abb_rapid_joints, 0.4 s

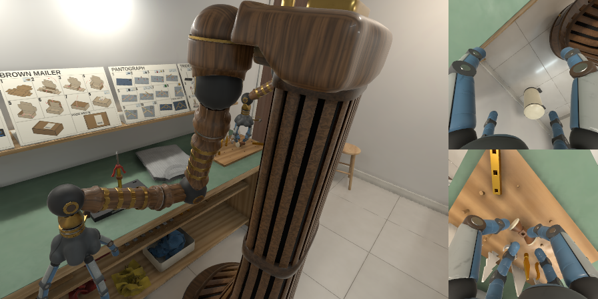R joints 86 90 -128 93 87 -52 -72, 472 -681 80, 0 0 -100, 17 99 0, 84, tips 0 -52 179, 24 0 179, 0 52 179, -25 0 179. L joints -46 21 114 123 -20 -113 12, 305 548 68, 0 0 -100, 0 -100 0, 195, tips 0 110 179, 110 0 179, 0 -110 179, -110 0 179. Torso joints 472. Base. Camera -283 774 791, 47 -76 -45, -82 -56 10
T_ROB_R: MoveAbsJ [86.1,89.8,-128.3,93.2,87.3,-51.6,-72.2], vmax, fine, tool0;
T_ROB_R: g_MoveTo 84.4;
T_ROB_R: Set_thumb [0.0,-51.9,179.1];
T_ROB_R: Set_index [24.4,0.2,178.8];
T_ROB_R: Set_middle [0.3,52.0,178.7];
T_ROB_R: Set_ring [-24.9,0.4,179.2];
T_ROB_L: MoveAbsJ [-45.8,20.7,114.0,123.0,-20.5,-112.9,12.1], vmax, fine, tool0;
T_ROB_L: g_MoveTo 195.4;
T_ROB_L: Set_thumb [0.0,109.7,178.9];
T_ROB_L: Set_index [109.8,0.0,178.8];
T_ROB_L: Set_middle [0.0,-109.8,178.8];
T_ROB_L: Set_ring [-109.8,0.0,178.8];
Set_torso [471.8];
Set_base [0.0,0.0,0.0];

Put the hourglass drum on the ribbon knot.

T_ROB_R: MoveAbsJ [85.8,88.7,-128.5,92.1,86.8,-51.4,-72.3], vmax, fine, tool0;
T_ROB_R: g_MoveTo 84.1;
T_ROB_R: Set_thumb [0.0,-52.0,179.1];
T_ROB_R: Set_index [23.6,0.3,178.8];
T_ROB_R: Set_middle [0.3,51.8,178.9];
T_ROB_R: Set_ring [-25.0,0.5,179.2];
Set_base [0.0,-0.1,0.0];
